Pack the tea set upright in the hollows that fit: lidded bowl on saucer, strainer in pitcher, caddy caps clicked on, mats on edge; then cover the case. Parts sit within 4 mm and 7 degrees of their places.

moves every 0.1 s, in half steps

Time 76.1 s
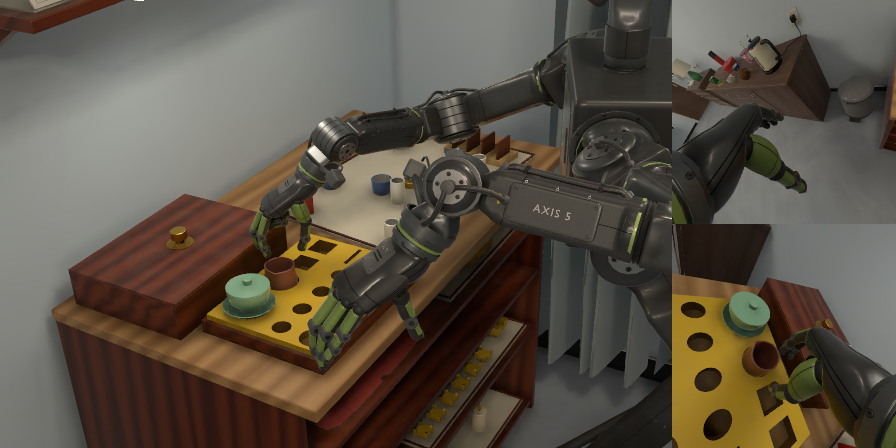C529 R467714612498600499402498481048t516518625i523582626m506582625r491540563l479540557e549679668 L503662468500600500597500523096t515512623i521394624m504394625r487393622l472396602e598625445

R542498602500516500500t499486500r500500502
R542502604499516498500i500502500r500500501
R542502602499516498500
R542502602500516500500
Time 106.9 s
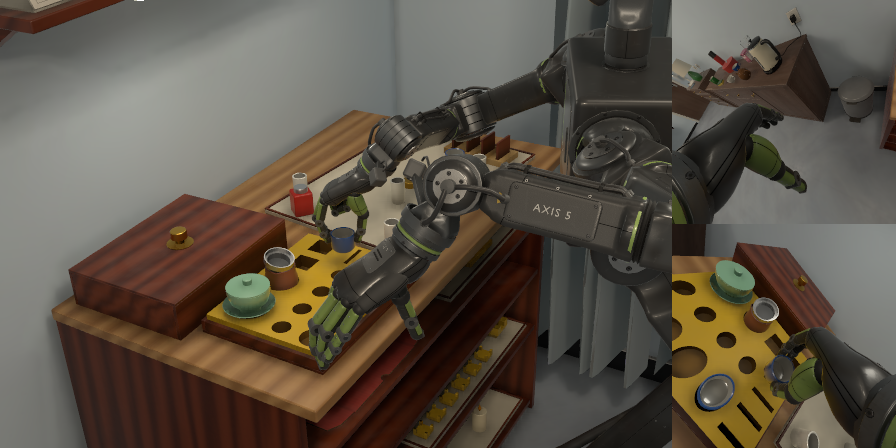C529 R493713615499600501402499520037t514520624i524572625m506572625r490543555l478542551e556683675 L504662468500600500597500523096t515512623i521394624m504394625r487393622l472396602e598625445

R513502397
R511502404
R510504415
R509512432
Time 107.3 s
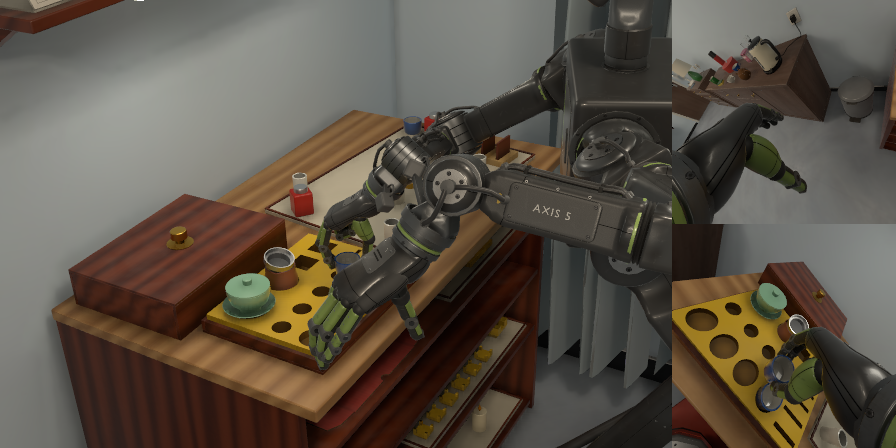C529 R495713593499600501402499520037t514520624i524572625m506572625r490543555l478542551e548687658 L504662468500600500597500523096t515512623i521394624m504394625r487393622l472396602e598625445

R507524449e486504456
R504528473
R504526492
R504518501
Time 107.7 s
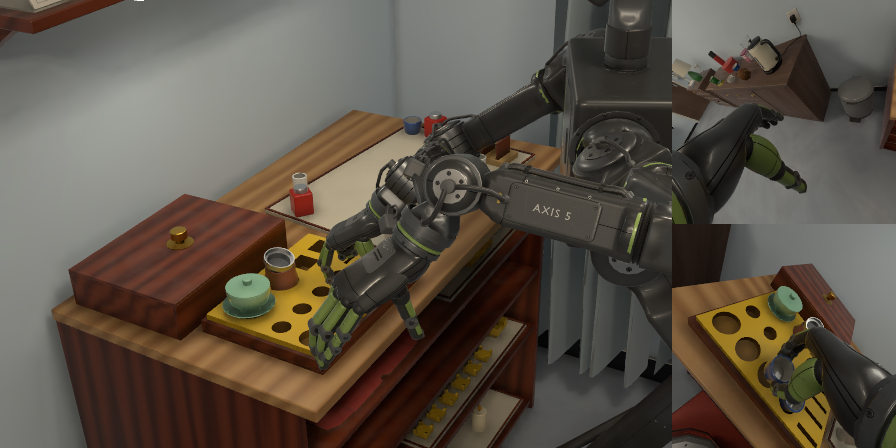C529 R496717586499600501402499520037t514520624i524572625m506572625r490543555l478542550e547688652 L504662468500600500597500523096t515512623i521394624m504394625r487393622l472396602e598625445

hold
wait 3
R501500502
hold
R501500504t502515497
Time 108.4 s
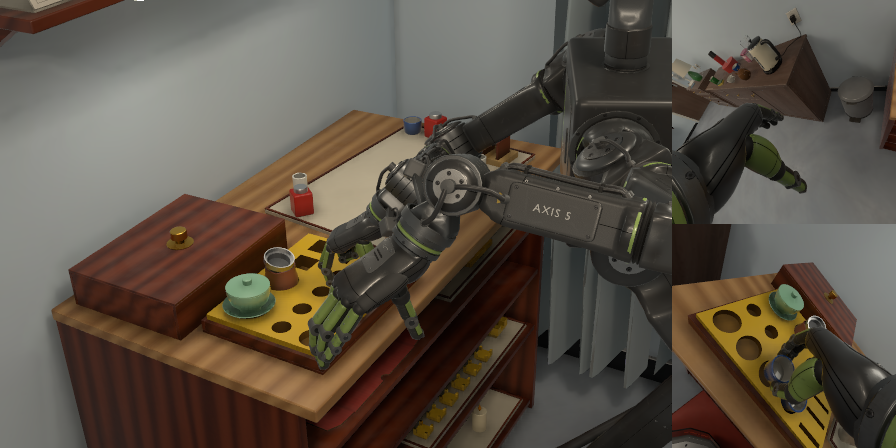C529 R496719586499600500402499520037t515520624i524572625m506572625r490543555l478542550e547689652 L504662468500600500597500523096t515512623i521394624m504394625r487393622l472396602e598625445

R501500504
hold
hold
R502508499
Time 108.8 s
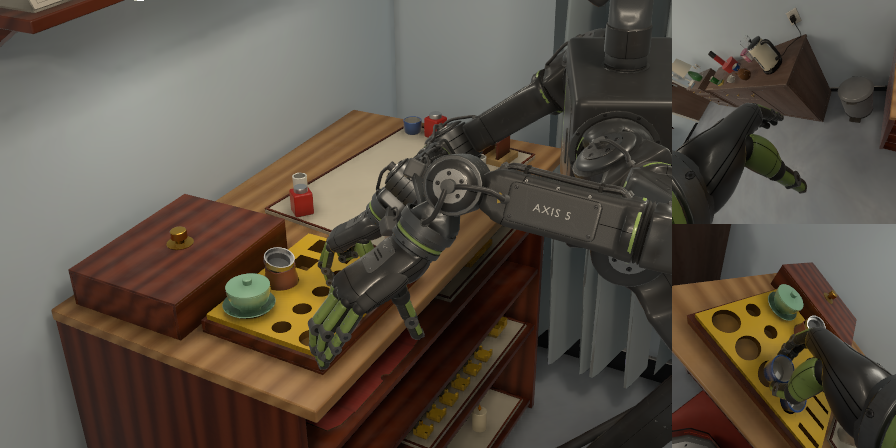C529 R496719586499600500402499520037t515520624i524572625m506572625r490543555l478542550e547689652 L504662468500600500597500523096t515512623i521394624m504394625r487393622l472396602e598625445

R501514497
R502518499
R503518501
R503520501
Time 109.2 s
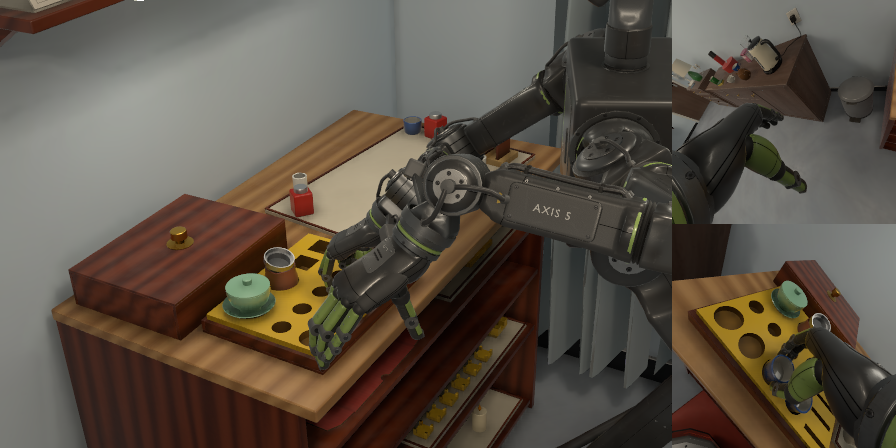C529 R496722586499600500402499519037t515520624i524572625m506572625r490543555l478542550e548690652 L504662468500600500597500523096t515512623i521394624m504394625r487393622l472396602e598625445

R503520501
R503514501
hold
hold
Rt501511498i500494499m500494498
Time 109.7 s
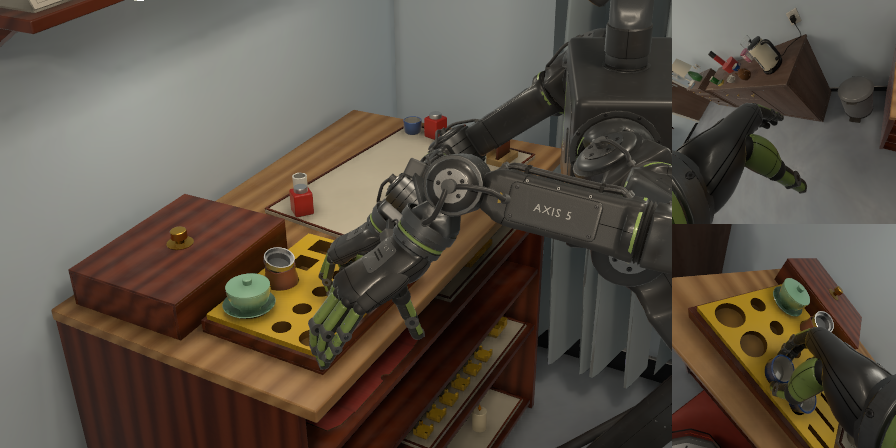C529 R496724586499600500402499520037t515520624i524572625m506572625r490543555l478542550e549691652 L504662468500600500597500523096t515512623i521394624m504394625r487393622l472396602e598625445

Rt500504500i500498500m500498500
Rt500499500i500501500m500501500
Rt500497500i499503500m500503500
Rt500495500i499505500m500505500
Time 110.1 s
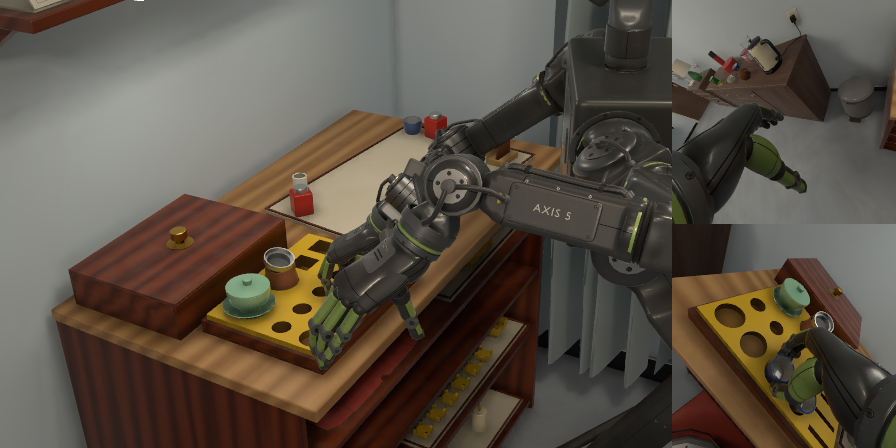C529 R496724586499600500402499520041t515519624i524575625m506575625r490543555l478542550e549691652 L504662468500600500597500523096t515512623i521394624m504394625r487393622l472396602e598625445

Rt500492500i500508500m500508500r500498504l500498504
Rt500491500i500505500m500508500r500499503l500499503
Rt500491500m500507499r500498506l501498505
Rl501499503
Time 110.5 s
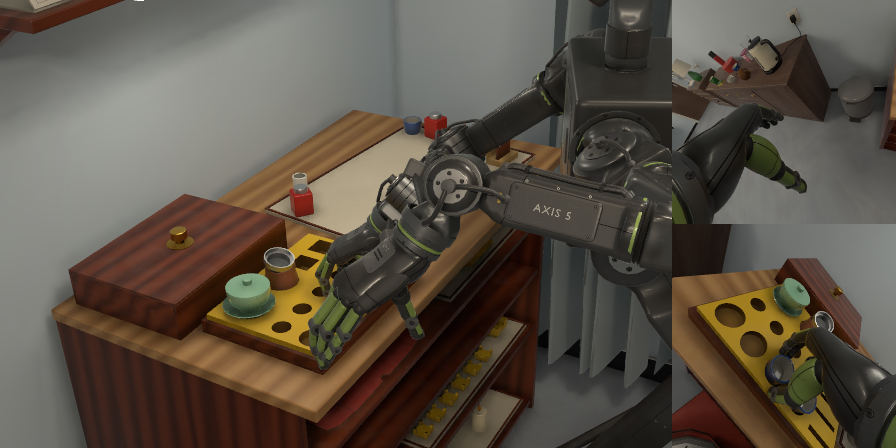C529 R496724586499600500402499520057t515510624i523581625m506584625r490541561l479540555e549691652 L504662468500600500597500523096t515512623i521394624m504394625r487393622l472396602e598625445

hold
R503502503t500501500m500498500r500500504l500500504
R503486503t500508500i500498500l500500503
R501466502t501513500i500495500m500495500r500501500l500501500
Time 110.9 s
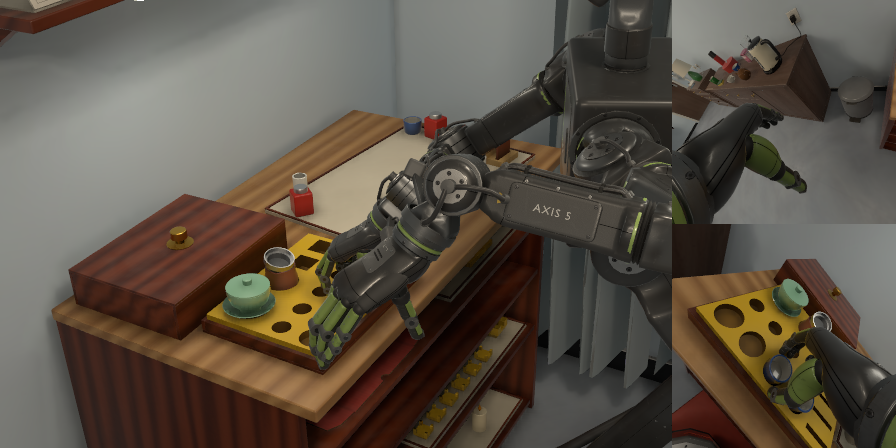C529 R496722586499600500402499520053t515513624i523580625m506583625r490541565l479539559e549691652 L504662468500600500597500523096t515512623i521394624m504394625r487393622l472396602e598625445

R493440504t501517499i500493500m500494500r500500497l501500497e474468498
R486422509t500491500i500508500m500505501r500499501l500500501e468458500
R471420520504498505500i500511500m500508501r500500502l500500502e469452502
R453432530507496508500r500500502l500500502
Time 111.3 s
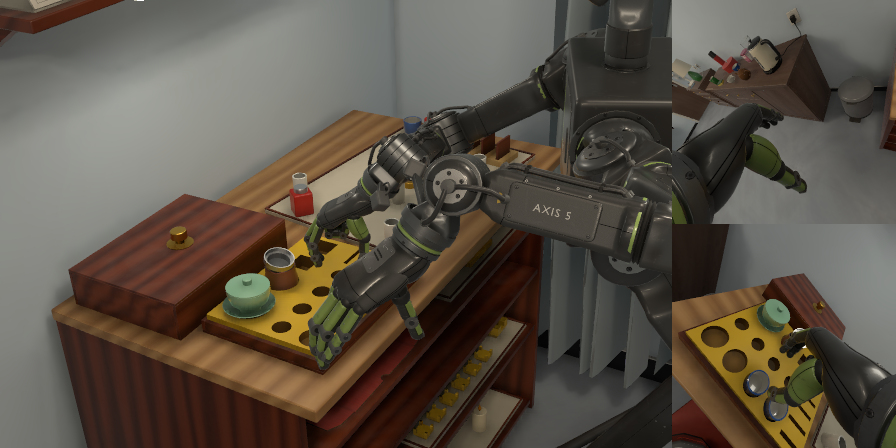C529 R491706589496600502402496518062t515509624i523586625m506586626r490540565l478540559e543683653 L504662468500600500597500523096t515512623i521394624m504394625r487393622l472396602e598625445

R435452540513494513500r500500501
R428474545514492517500t500498500
R430490542513494515500
R435498540511494513500
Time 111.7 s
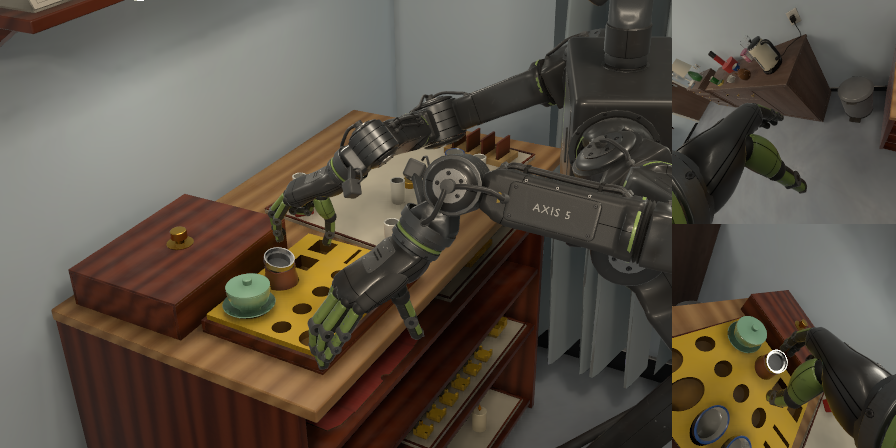C529 R475700598486598512402484513066t515506624i523587625m506587626r490540566l479539559e541676656 L503662468500600500597500523096t515512623i521394624m504394625r487393622l472396602e598625445

R446504535508494512500
R459508528508496510500e495484510
R476514516504498507500
R490518508501500504500
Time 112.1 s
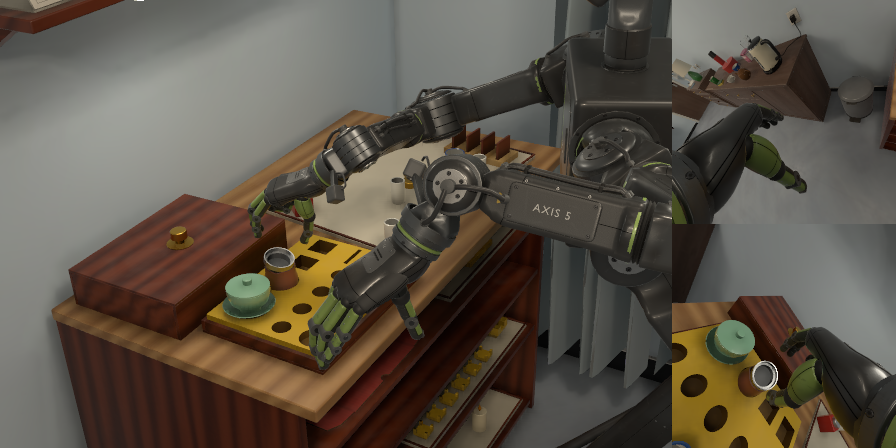C529 R466702603480597516403478509066t515506624i523587625m506587626r490540566l479539559e540674658 L504662468500600500597500523096t515512623i521394624m504394625r487393622l472396602e598625445

R499514504
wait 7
R503502501
hold
hold
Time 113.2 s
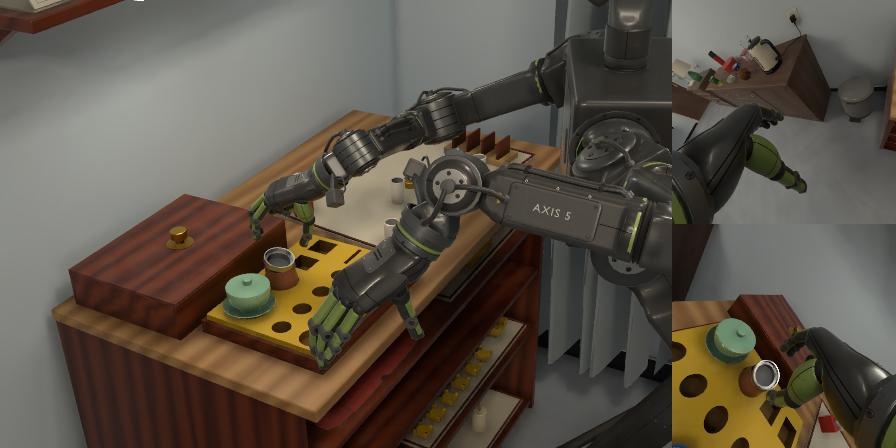C529 R466703603479597516403478509066t515506624i523587625m506587626r490540566l479539559e541675658 L504662468500600500597500523096t515512623i521394624m504394625r487393622l472396602e598625445

R501514502
R497528503
R495534504
R496530506
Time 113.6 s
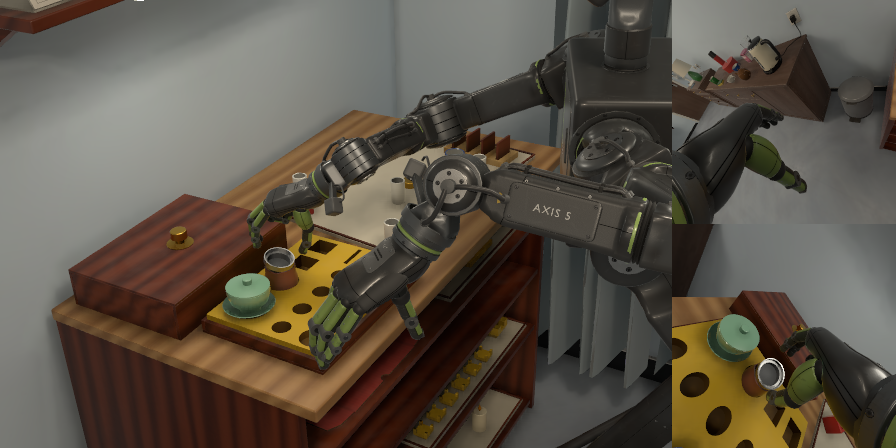C529 R465708604480597516403478509066t515506624i523587625m506587626r490540566l479539559e542677658 L504662468500600500597500523096t515512623i521394624m504394625r487393622l472396602e598625445

R497528505
R499526504t500506500i500495500m500495500
R499524504
R497518505t500506500i500495500m500495500
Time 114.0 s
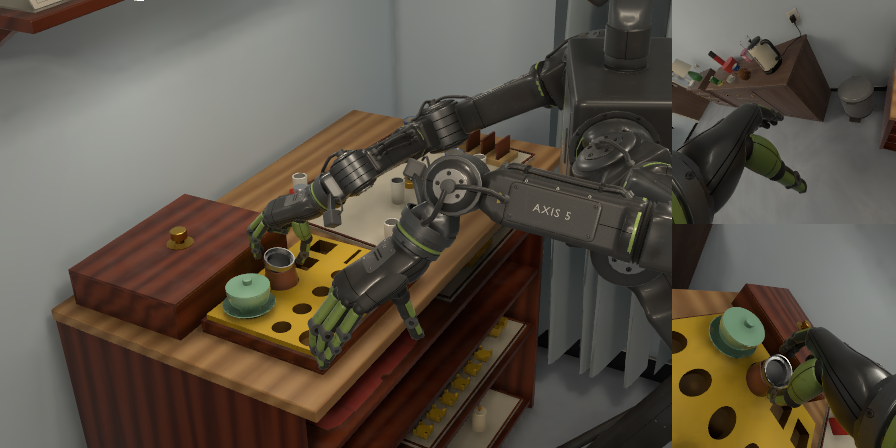C529 R464713604480597516403478509058t515510624i523583625m506584626r490540566l479539559e543679658 L504662468500600500597500523096t515512623i521394624m504394625r487393622l472396602e598625445

R499512504t500505500i500495500m500495500
Rt500504500i500495500m500495500
Rt500499500i500495500m500495500
Rt500505500i500498500m500497499
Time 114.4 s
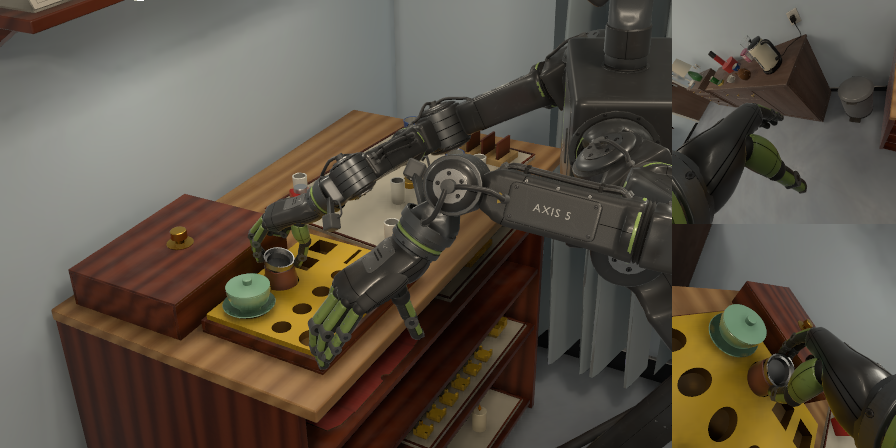C529 R464715605479597516403478509052t515512624i524579625m506579626r490540566l479539559e543680658 L504662468500600500597500523096t515512623i521394624m504394625r487393622l472396602e598625445

Rt501519498i499493499m500493498r500500498l500500498
Rt502531494i499488498m500488496r500500497
Rt502532492i499485497m500486496r500500497l501500497
Rt502533492i499483497m500484496r500500497
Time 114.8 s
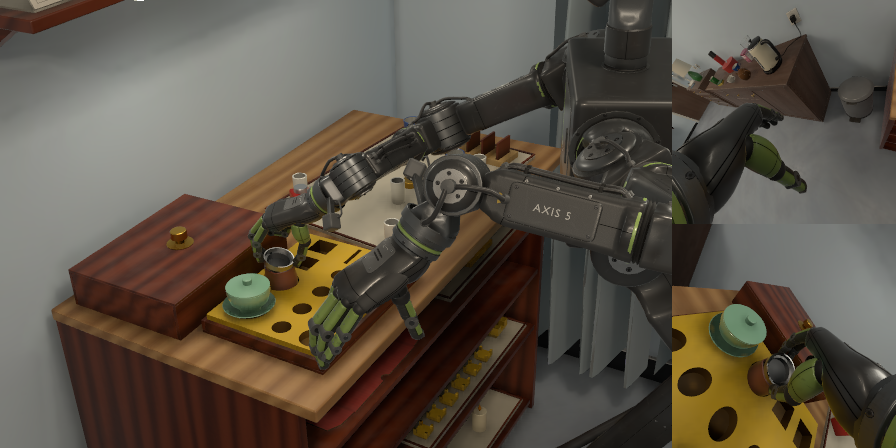C529 R464715605480597516403478509048t515515624i524578625m506578625r490540563l478539557e543680658 L504662468500600500597500523096t515512623i521394624m504394625r487393622l472396602e598625445

Ri498483497r500500497l501501498
Rr500500497l500501498
R503500501r500500497l500500498
R502490499l500500498
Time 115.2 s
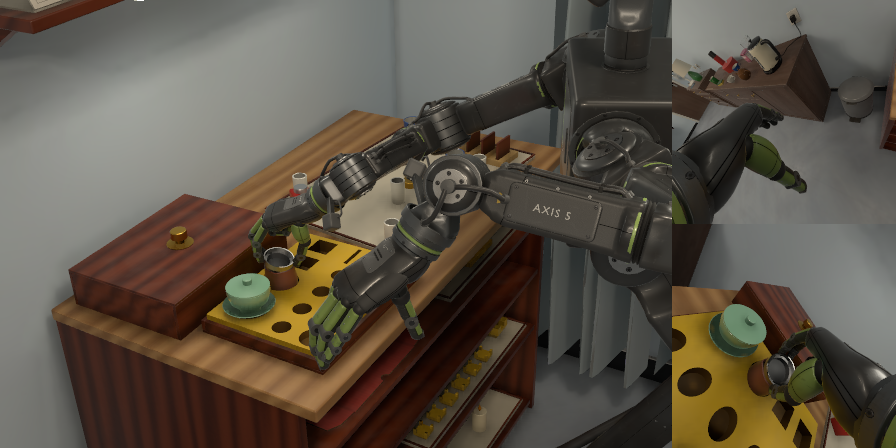C529 R464715605480597516403478510048t515515625i524578625m506578625r490540560l479540554e543680658 L504662468500600500597500523096t515512623i521394624m504394625r487393622l472396602e598625445

R502482499t503533491r500501498l500501498
R504482499499500496500
R503486501496500493500
R501490502492498490500r499501498l500501498
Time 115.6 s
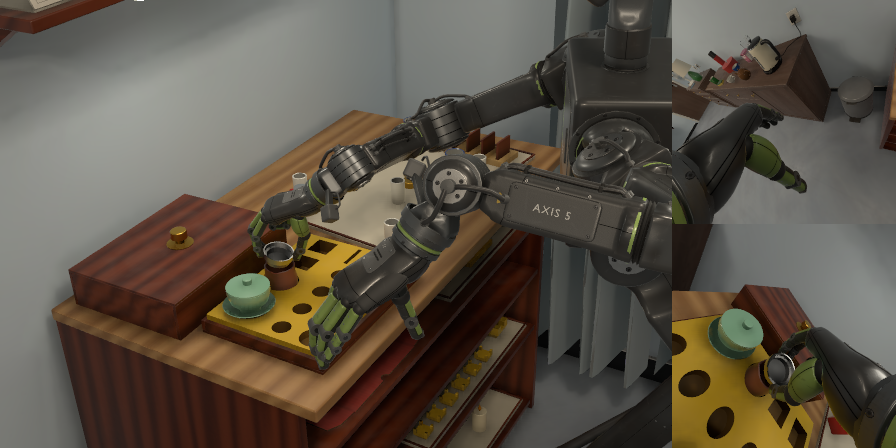C529 R464711604482597515403480510048t515515624i524578625m506578625r490541558l479541552e542678658 L504662468500600500597500523096t515512623i521394624m504394625r487393622l472396602e598625445

R499494504492500488500
R499498504492500488500
R501496502490500489500m500483495r500502499e492484501
R501496502490500489500
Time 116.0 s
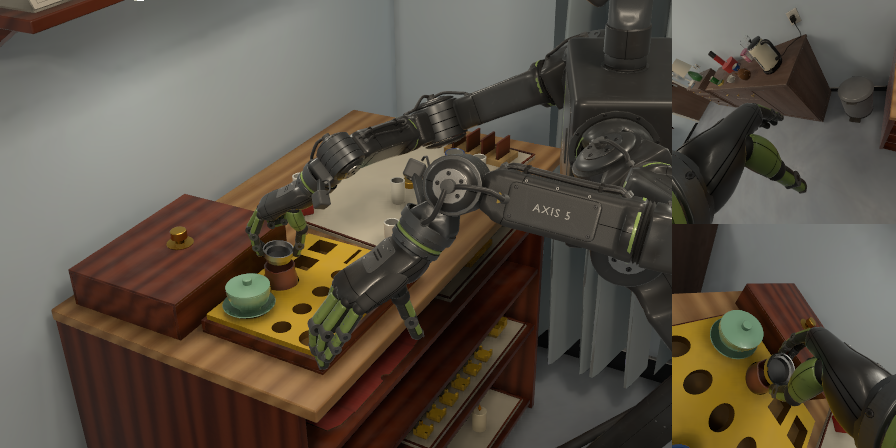C529 R464710604491599508401491510048t515515624i524578625m506578625r490542556l478542551e541676658 L503662468500600500597500523096t515512623i521394624m504394625r487393622l472396602e598625445

R501496502492500488500
R501498502493500492500
R501498502496500495500
R503500501497500497500
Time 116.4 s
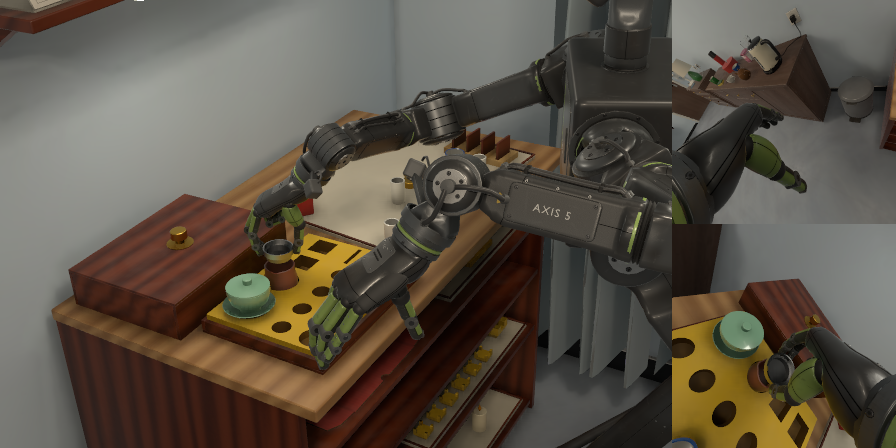C529 R464709604498600503401498511048t515515624i524578625m506578625r490543555l478542550e540675657 L504662468500600500597500523096t515512623i521394624m504394625r487393622l472396602e598625445

hold
hold
hold
hold
R503490501
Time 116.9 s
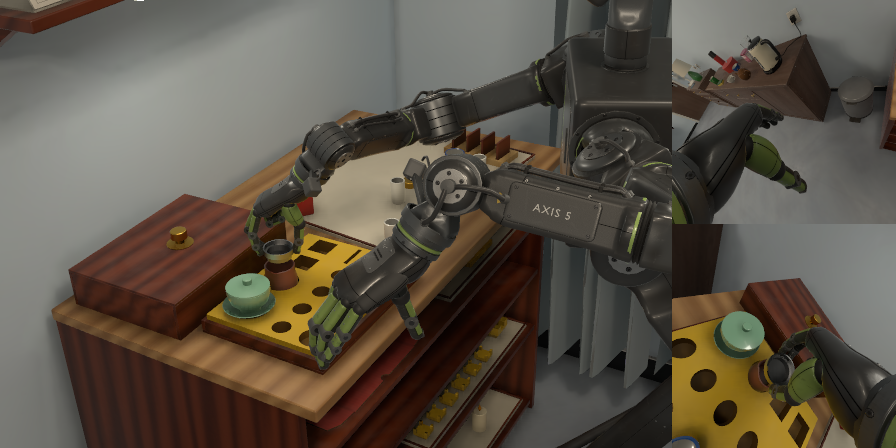C529 R464709604499600502401499511048t515515624i524578625m506578625r490543555l478542550e540675657 L504662468500600500597500523096t515512623i521394624m504394625r487393622l472396602e598625445

R503482501499500498500t504532492
R501486504494500496500
R499496504491500492500
R498500507489500491500
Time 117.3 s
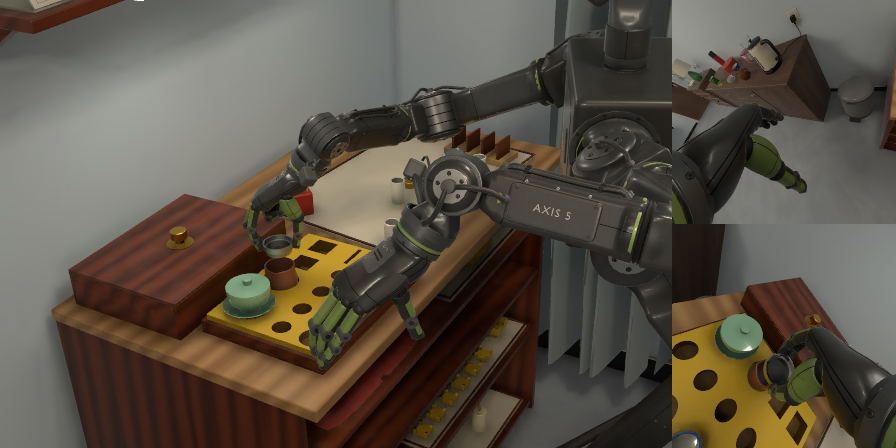C529 R464706605503600498401504511048t516515625i524578625m506578625r490543555l478542550e540674658 L504662468500600500597500523096t515512623i521394624m504394625r487393622l472396602e598625445

R497502505489500491500
R499510504493500492500
R501518504496500495500
R501520502
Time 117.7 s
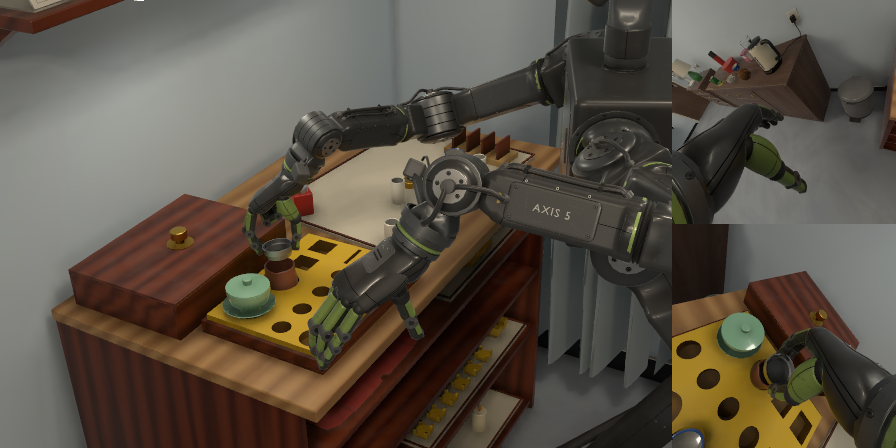C529 R464709605509599493401509510048t516515625i524578625m506578625r490543555l478542550e540674657 L503662468500600500597500523096t515512623i521394624m504394625r487393622l472396602e598625445

R503520501
R503514501
hold
hold
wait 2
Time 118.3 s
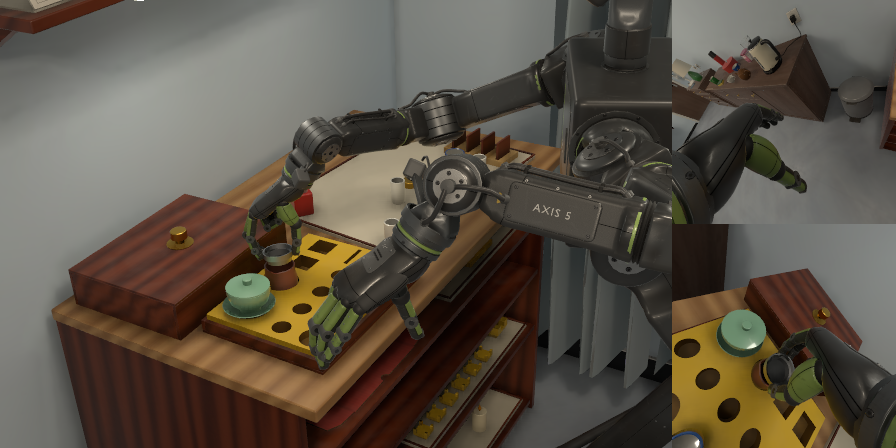C529 R464711605508599493401509510048t516515625i524578625m506578625r490543555l478542550e540675657 L504662468500600500597500523096t515512623i521394624m504394625r487393622l472396602e598625445

R503506501498502501500t501533491m500484496
R503510503
R503510503499500503500
R503508501
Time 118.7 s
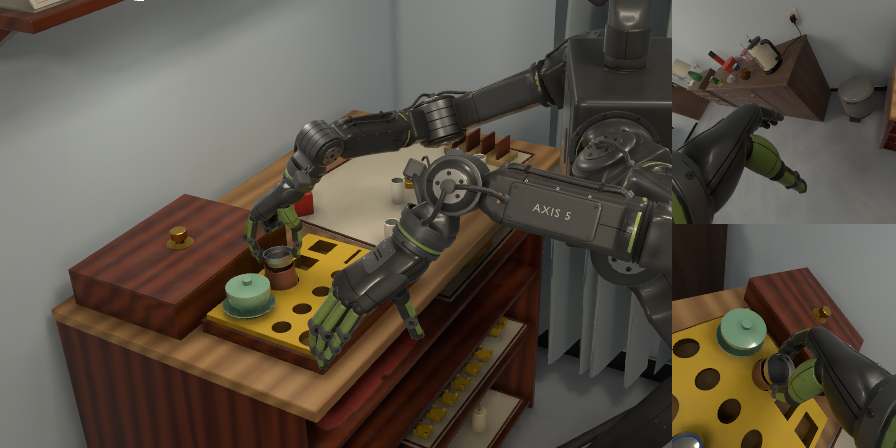C529 R464712605508599492401508511048t515515624i524578625m506578626r490543555l478542550e541676658 L504662468500600500597500523096t515512623i521394624m504394625r487393622l472396602e598625445

R501508504
R499506504
R499506504
R499504504
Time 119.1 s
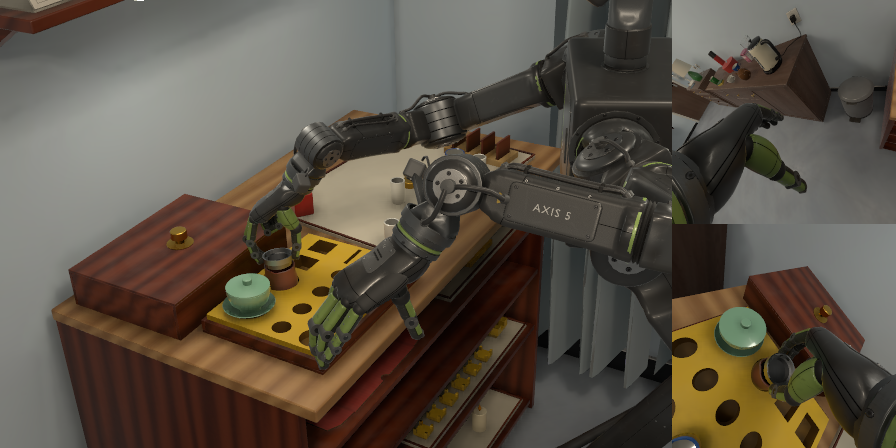C529 R463714606507599492401508511048t515515624i524578625m506578626r490543555l478542550e541677658 L504662468500600500597500523096t515512623i521394624m504394625r487393622l472396602e598625445

R501506504501500502500
R503510501506500504500
R506514498511500509500
R506514494514500512500
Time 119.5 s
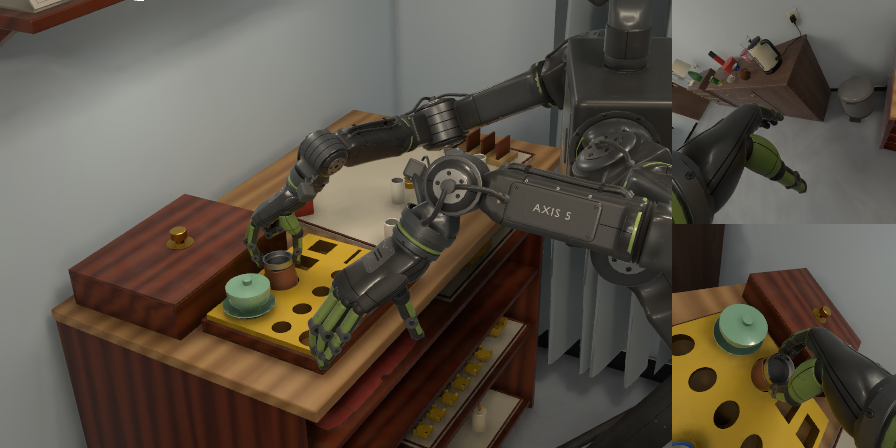C529 R463716605503600498401503511048t515515624i524578625m506578626r490543555l478542550e542678657 L504662468500600500597500523096t515512623i521394624m504394625r487393622l472396602e598625445

R507510496511500509500
R504502499
hold
hold
hold
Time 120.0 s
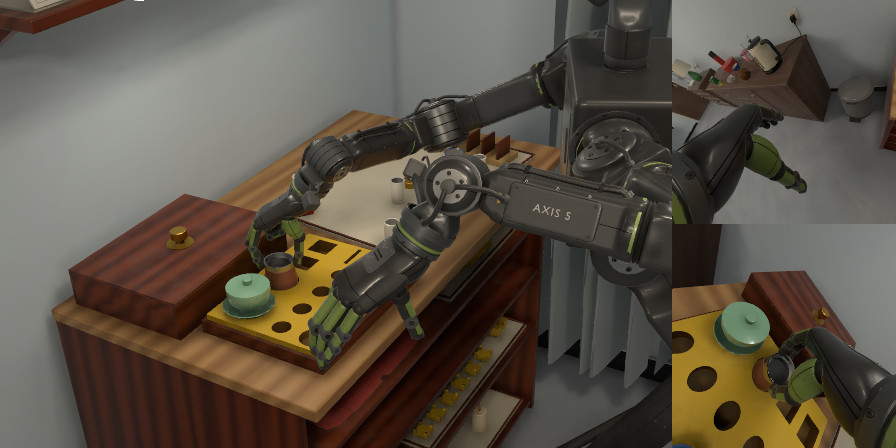C529 R464716605500600501401500511048t515515624i524578625m506578626r490543555l478542550e542678657 L504662468500600500597500523096t515512623i521394624m504394625r487393622l472396602e598625445

Rt502517497i499491499m500492498
R503502501t500501500i500499500m500499500
Rt500498500i500502500m500502500
Rt500497500i500504500m500504500
Rt500490500i500510500m500510500r500499502l500499501
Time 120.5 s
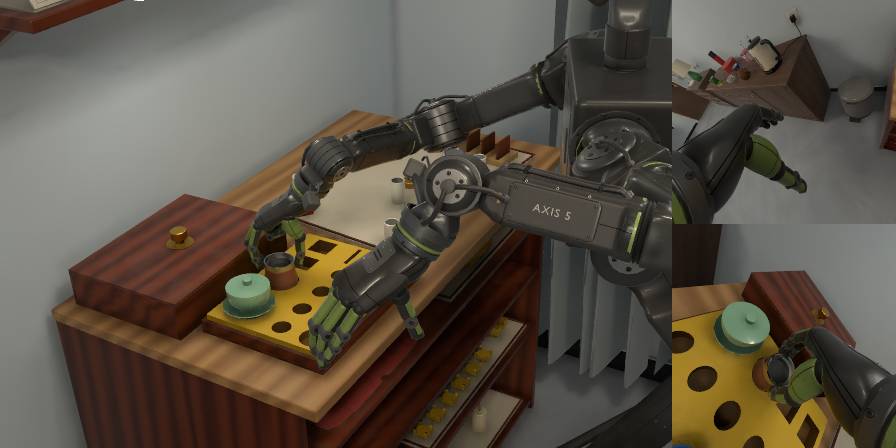C529 R464716605500600501401500511053t515512624i524581625m506581626r490543555l478542550e542678657 L504662468500600500597500523096t515512623i521394624m504394625r487393622l472396602e598625445

Ri500510500m500509500r500498506l501498505
Rt500495500i499504500m500504500r500499504l500499504
Rt500501500i499499500r500497504l501498504
R503490501r500499505l500499504
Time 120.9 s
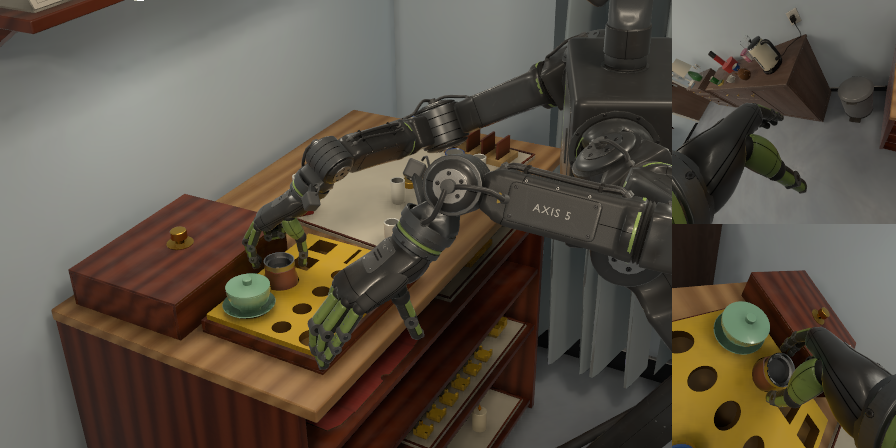C529 R464717605500600501401500511068t515505625i524588626m506588626r490541561l478540555e542678657 L504662468500600500597500523096t515512623i521394624m504394625r487393622l472396602e598625445

R503472503i500499500l501499504
R509456514500498500500t500504500i500496500m500495500r500500504l500500503e496474520
R521452533498492501500i500496500r500500502e506474544
R536464560500486500500t500504500i500496500m500495500e527484569
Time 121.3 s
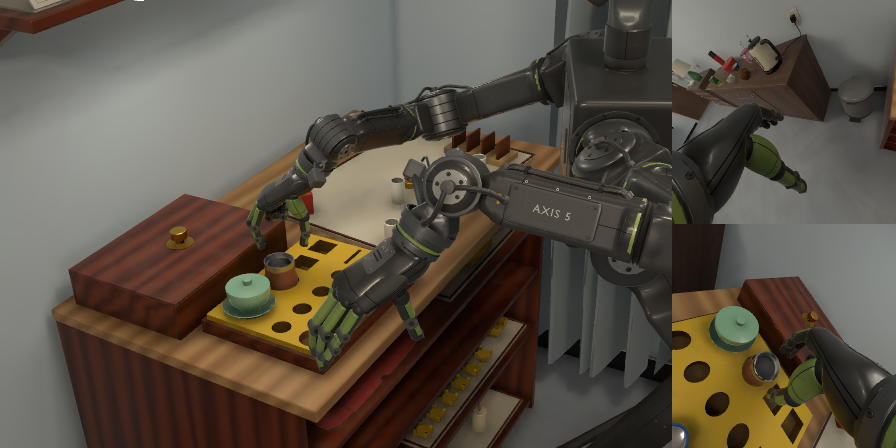C529 R467707610500600501400499507060t515509625i523584626m506584626r490540566l478539559e542675662 L503663468500600500597500523096t515512623i521394624m504394625r487393622l472396602e598625445

R550484581500480500500t500504500i500496500m500496500e547492586
R556496589498476501500t500504500i500496500
R560502592500476500500t500500499i500499500
R558502593500476500500t500507500i500496500m500495499r500500499l501500499
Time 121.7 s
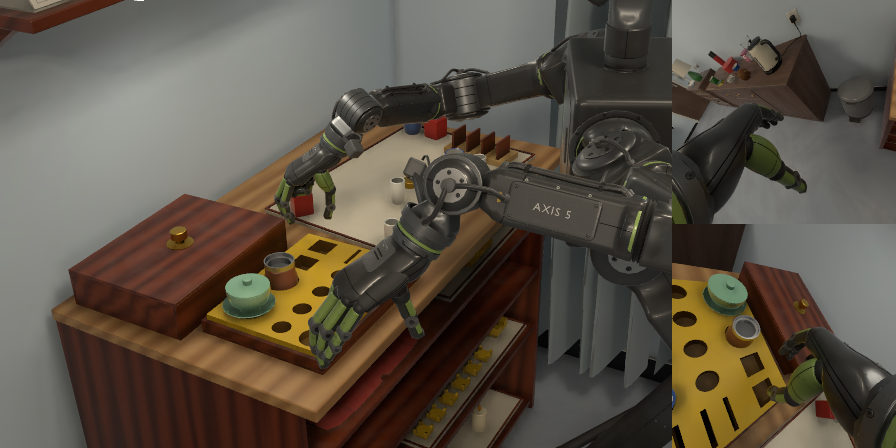C529 R479706630499600501401499490053t515512624i523580626m506580626r490540566l478539559e556674682 L504662468500600500597500523096t515512623i521394624m504394625r487393622l472396602e598625445

R557502591499476498500t499500500i501500500m500499499r499500500l501500500
R557502591499476498500t500501500i501500500r500500501
R557502591500476500500i500501500r500500501
R560502592500476500500
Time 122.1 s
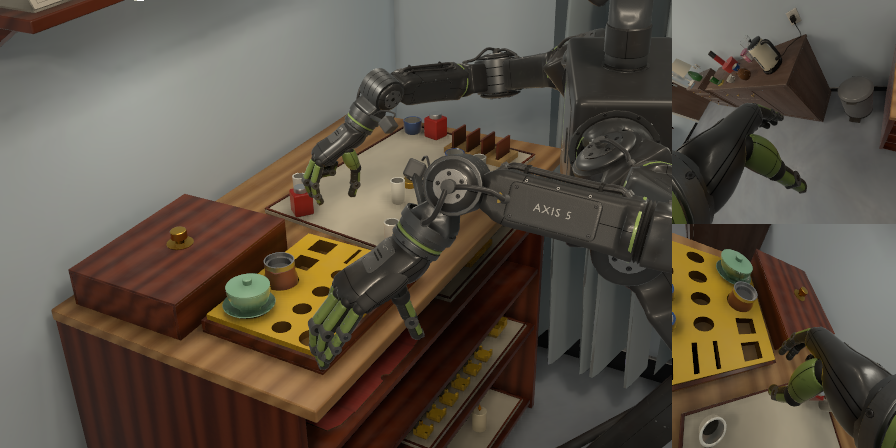C529 R491706649499600501404499471050t515514624i524580626m506579625r490540566l479539560e575670697 L504662468500600500597500523096t515512623i521394624m504394625r487393622l472396602e598625445

R560502592500476500500e588452551
R558502593498476501500
R557502591497476499500
R557502591500476500500
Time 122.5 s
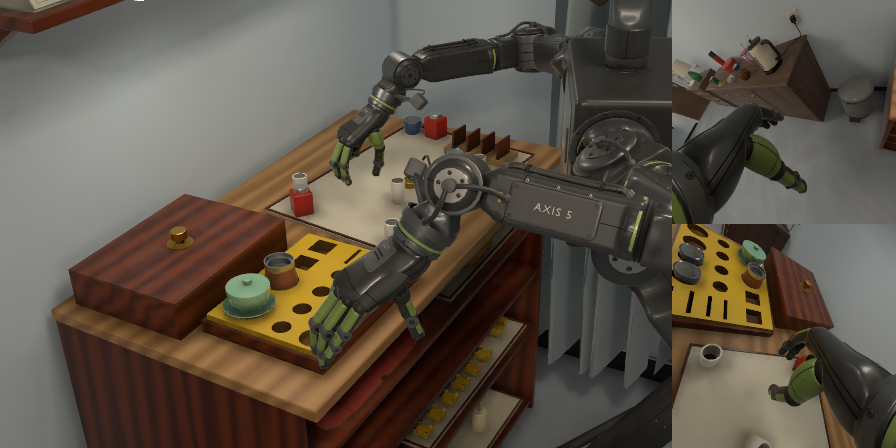C529 R504706670498600500411499454050t515514624i524580626m506579625r490540566l479539560e594660707 L504662468500600500597500523096t515512623i521394624m504394625r487393622l472396602e598625445

R557502591500476500500
R557502591500476500500
R559504590500476500500
R558504588499476498500
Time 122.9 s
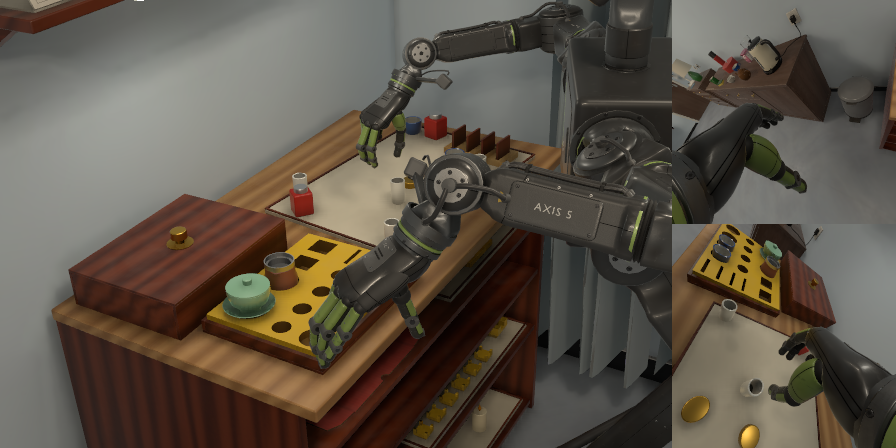C529 R517706690498600501421499439050t515514624i524580626m506579625r490540566l479539560e608651709 L504662468500600500597500523096t515512623i521394624m504394625r487393622l472396602e598625445

R556508589499474498500
R552522582500474500500
R543542568500478500500
R531556549502486499500
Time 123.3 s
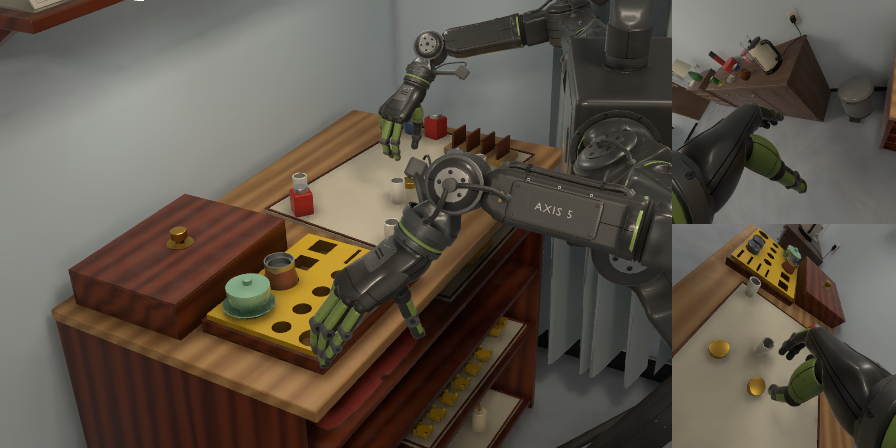C529 R527712707498600500432499427050t515514624i524580626m506579625r490540566l479539560e612648710 L504662468500600500597500523096t515512623i521394624m504394625r487393622l472396602e598625445

R518560528
R508552512
R503540503
R502524499
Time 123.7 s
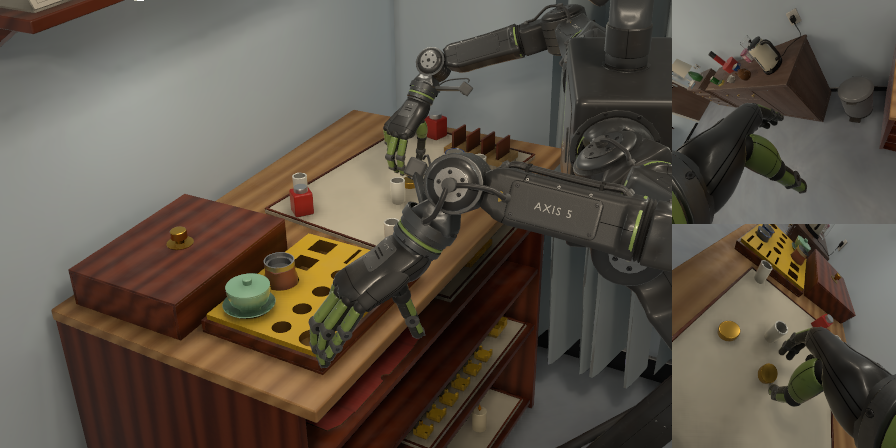C529 R529722710498600500433499426050t515514624i524580626m506579625r490540566l479539560e610651709 L504662468500600500597500523096t515512623i521394624m504394625r487393622l472396602e598625445

R499510498
hold
R500502500
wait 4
R497502499
hold
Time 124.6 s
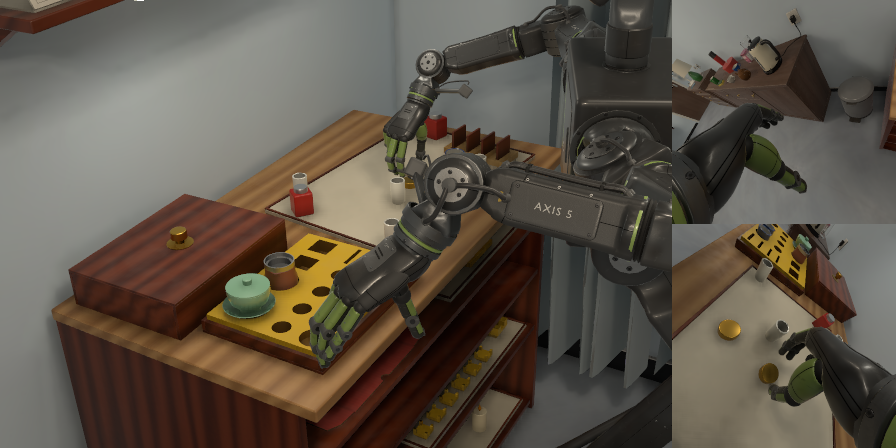C529 R529723709498600501433499426050t515514624i524580626m506579625r490540566l479539560e610652709 L504662468500600500597500523096t515512623i521394624m504394625r487393622l472396602e598625445

R499502498
hold
hold
R500514500497498499500
R502526499
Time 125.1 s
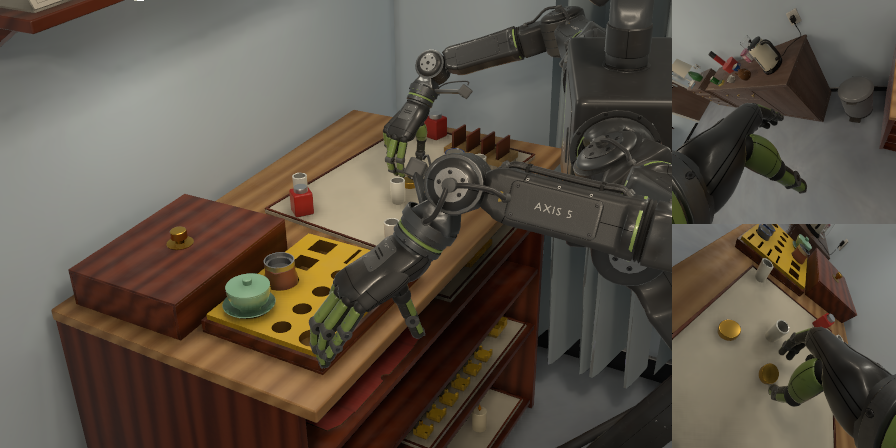C529 R529724709499600500433499425050t515514624i524580626m506579625r490540566l479539560e609653709 L504662468500600500597500523096t515512623i521394624m504394625r487393622l472396602e598625445

R501534497
R499534498500498500500t500505500i500495500m500496500
R500528500
R501520502t500505500i500495500m500496500
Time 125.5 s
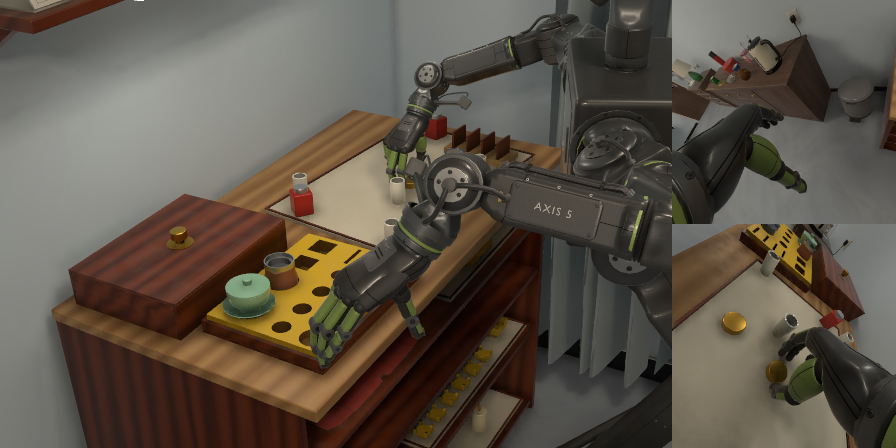C529 R529730709499600499434499425043t515518624i524576626m506576625r490540566l479539560e608656709 L504662468500600500597500523096t515512623i521394624m504394625r487393622l472396602e598625445

R500512500t500504500i500494500m500496500
Rt500504500i500494500m500496500
Ri500494500m500496500
Rt500504500i500494500m500496501
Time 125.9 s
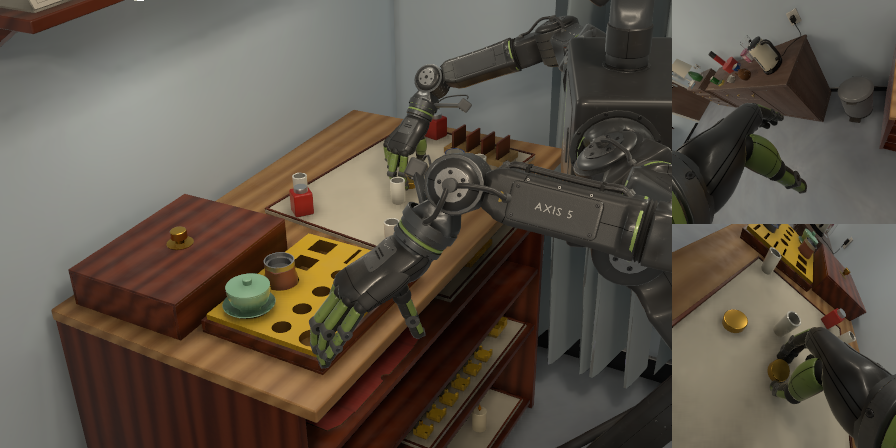C529 R529731709499600500434499425035t515520624i524569626m506571625r490540566l479539560e608657708 L504662468500600500597500523096t515512623i521394624m504394625r487393622l472396602e598625445

Rt500505500i500494500m500496501
Rt500501500i500500499m501495500
Rm501494500
Rm500494500
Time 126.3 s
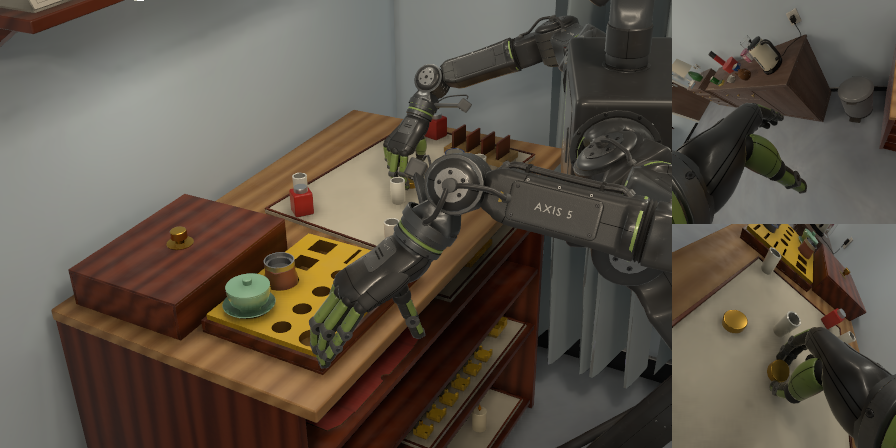C529 R529731709499600500434499425032t515520625i524568625m507567626r490540566l479539560e608657708 L504662468500600500597500523096t515512623i521394624m504394625r487393622l472396602e598625445

R502500499t500510498i499494499m499497498r500500499
R502484499t501519496i499490498m499494496r500500497l500500498
R498462501t502522495i499490498m500493496
R486438496m500492497r500500497l501500497
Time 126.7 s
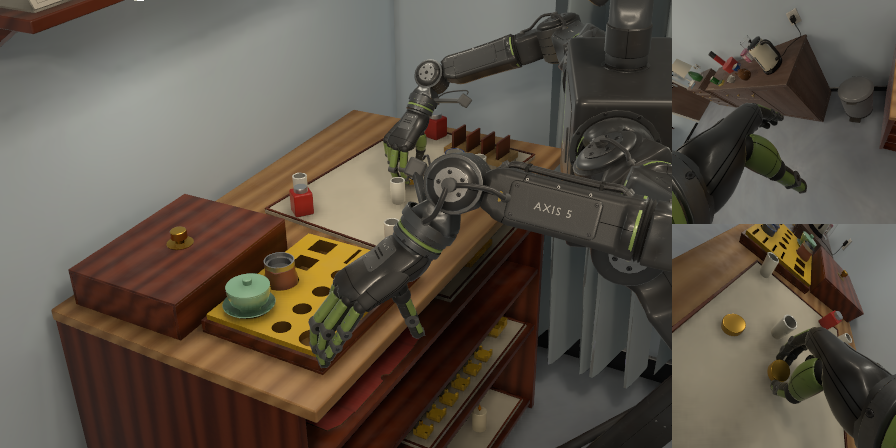C529 R529728709499600499434499425030t515521624i524566625m506566625r490540565l479539558e609655709 L504662468500600500597500523096t515512623i521394624m504394625r487393622l472396602e598625445

R473422488500502500500i498490497r500500497
R450430476499508498500i498489497m500491497r500500497l501501497e484488501
R426450467499514498500t502521495r500500497
R410472462500518500500r500500497l500500498
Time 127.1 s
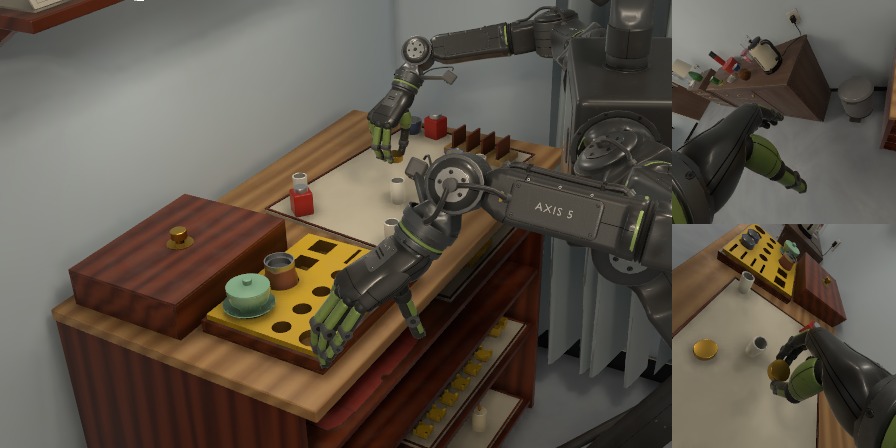C529 R518712704499600499430499429029t515522624i524566625m506566625r490540561l479540555e604654709 L504662468500600500597500523096t515512623i521394624m504394625r487393622l472396602e598625445

R407492461500518500500r500501497l500500498
R405500460500516500500t502523494i498488497l500500498
R404502458500516500500r500501498l500501498
R406502457501516502500
